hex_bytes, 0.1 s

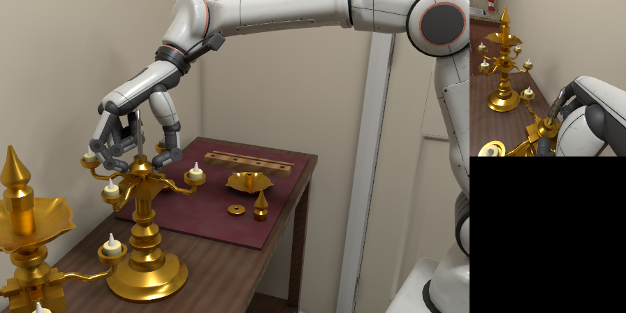R -152 386 775, 9 93 -35, -90 -7 -43, 24, tips 25 35 155, 24 96 157, 9 64 89, -14 60 80, -31 59 73. Base. Camera 1345, 1 42 91, 100 -2 0

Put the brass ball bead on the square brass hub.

80780C73E800800800C4A8008008008008008008007FE8238007F88297FF7FF815800800800
